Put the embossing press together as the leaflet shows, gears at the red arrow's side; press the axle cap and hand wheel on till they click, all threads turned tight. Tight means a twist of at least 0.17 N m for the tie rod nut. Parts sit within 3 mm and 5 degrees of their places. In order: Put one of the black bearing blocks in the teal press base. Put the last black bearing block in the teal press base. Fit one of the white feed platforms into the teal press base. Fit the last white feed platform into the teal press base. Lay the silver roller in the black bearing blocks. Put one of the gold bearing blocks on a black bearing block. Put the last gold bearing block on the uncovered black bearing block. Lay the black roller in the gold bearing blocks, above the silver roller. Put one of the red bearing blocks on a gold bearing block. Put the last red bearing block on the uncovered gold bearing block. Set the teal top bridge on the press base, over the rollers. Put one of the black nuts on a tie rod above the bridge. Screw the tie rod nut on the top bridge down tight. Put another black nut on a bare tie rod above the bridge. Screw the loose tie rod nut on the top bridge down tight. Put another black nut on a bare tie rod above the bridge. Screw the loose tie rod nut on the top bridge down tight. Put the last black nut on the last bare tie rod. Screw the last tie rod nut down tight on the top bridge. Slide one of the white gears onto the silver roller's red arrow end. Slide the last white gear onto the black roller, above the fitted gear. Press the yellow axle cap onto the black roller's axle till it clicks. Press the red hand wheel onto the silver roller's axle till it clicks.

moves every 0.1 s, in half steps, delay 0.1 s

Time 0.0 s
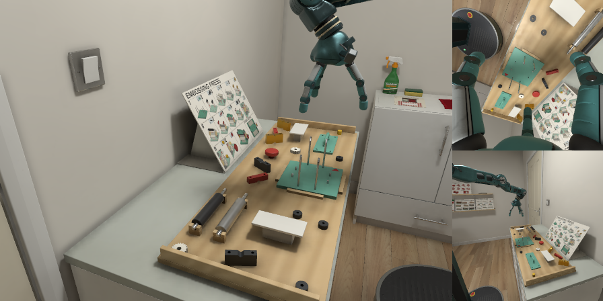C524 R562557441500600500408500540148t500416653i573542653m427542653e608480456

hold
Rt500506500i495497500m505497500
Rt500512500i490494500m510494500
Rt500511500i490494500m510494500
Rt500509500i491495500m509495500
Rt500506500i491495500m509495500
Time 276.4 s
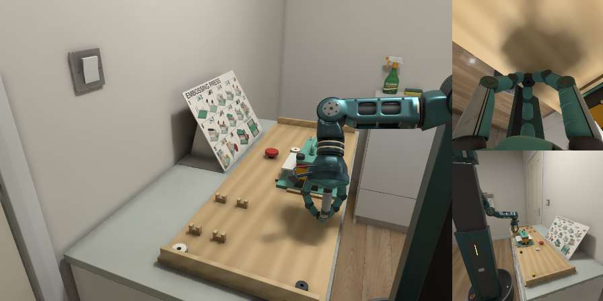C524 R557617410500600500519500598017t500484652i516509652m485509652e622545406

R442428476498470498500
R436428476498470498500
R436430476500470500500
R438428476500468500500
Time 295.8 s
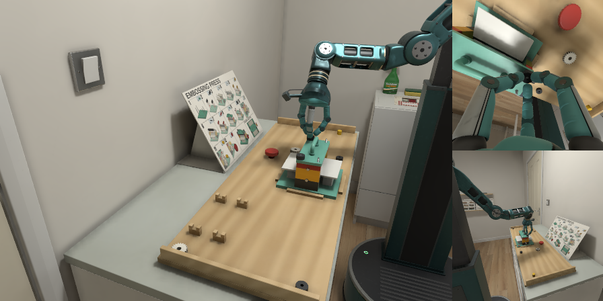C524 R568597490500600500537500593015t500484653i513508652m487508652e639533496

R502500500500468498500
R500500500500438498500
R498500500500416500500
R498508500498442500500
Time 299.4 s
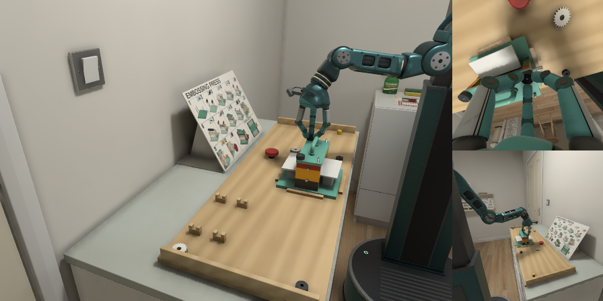C524 R568598490500600500599500515016t500484653i514508653m486508653e651541489

Ri498499499
hold
R502504500
R502496500
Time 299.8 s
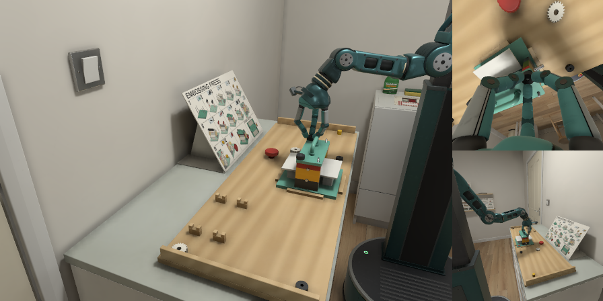C524 R568598490500600500599500511016t500484653i514508652m486508653e651541489

R502490502500492500500
R502492502500454498500
R500496500500416500500t500499500i500500501
R498498500498398500500t500499500i501500501
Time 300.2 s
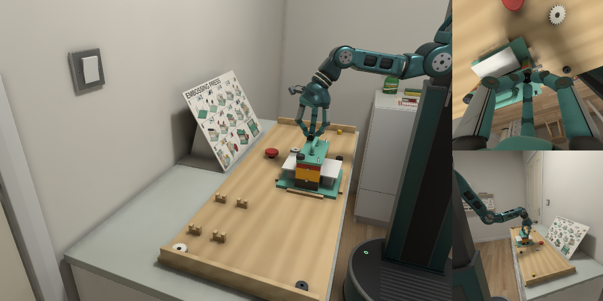C524 R568597490501600500596499526013t500485652i513507652m487508653e651541490

R498498500498394500500
R496498502500392502500
R498500502500392502500
R498498500498392500500
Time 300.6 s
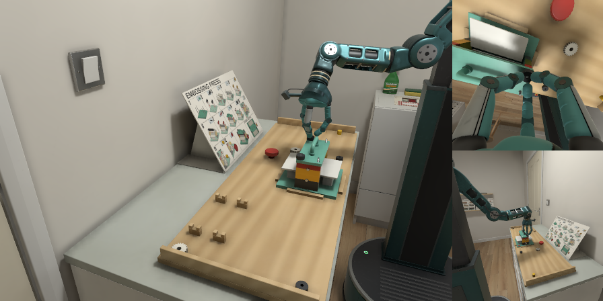C524 R568597490500600501540499592014t500484652i513508653m487508653e639532496

R498500500498400498500m499500500
R500506500500438500500
R500514500500484500500
R502512500500538500500
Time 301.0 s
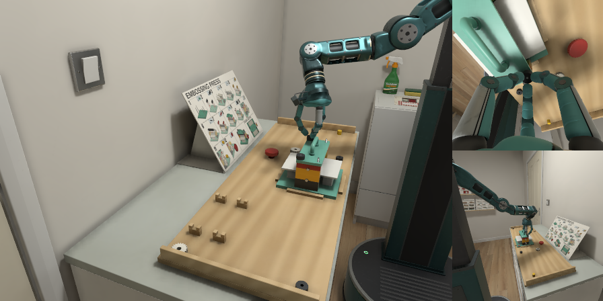C524 R568598490500600500483500599015t500484652i513508653m486508653e628522497

R502508500500580500500
R502508500500600500500
R502508500500608498500
R502508500500610500500
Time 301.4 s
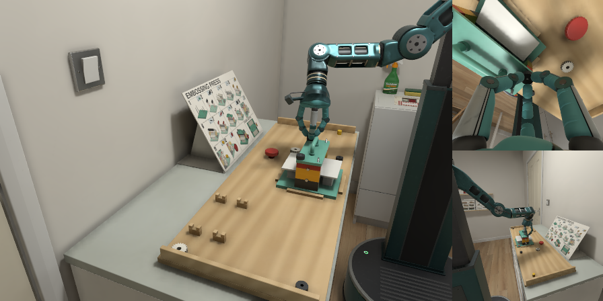C524 R568598490500600500540500592015t500484652i514508653m486508653e641534495

R502506500500610500500
R502506500500608500500m501500500
R502506500502604502500
R500500500502574502500
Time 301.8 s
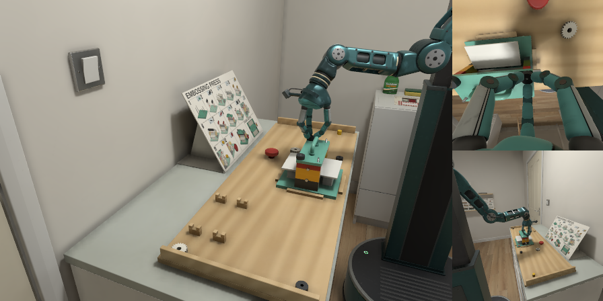C524 R568598490501600499590499543016t500484652i514508653m486508653e649540491

R500492500500534502500
R500490500500482500500
R500494500502432500500
R500498502500406500500
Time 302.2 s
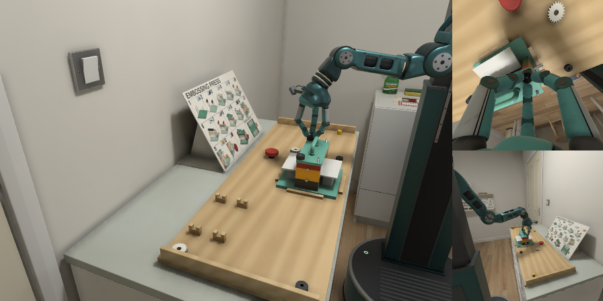C524 R568597490501600500596499527015t500484652i514508653m486508653e650540490

R498500502500396500500
R498500500500392502500
R498498500498392500500
R498498502498392500500
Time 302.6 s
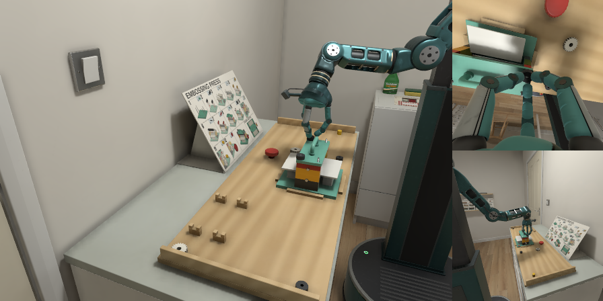C524 R568597490500600501549499587015t500484652i514508653m487508653e640533495

R498498500498392500500
R500504500498418500500
R500510500500462500500
R500514500500512498500
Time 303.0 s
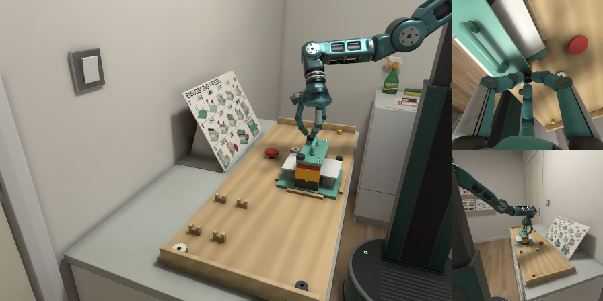C524 R568598490500600499483500599015t500484652i514508653m487508653e628522497

R500508500500560500500
R502506500502592500500
R502508500502606500500
R500508500500610500500
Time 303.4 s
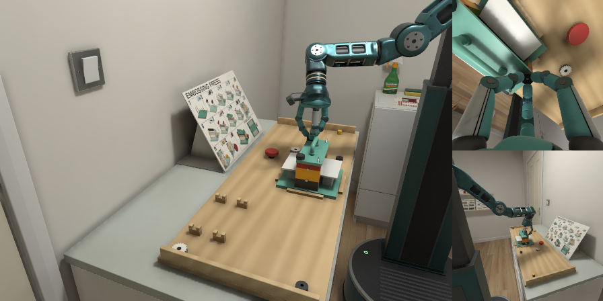C524 R568598490500600500531500595015t500484652i514508653m486508652e639533495

R502506500500610500500
R502506500500608500500
R502508500500604502500
R502504500502592502500
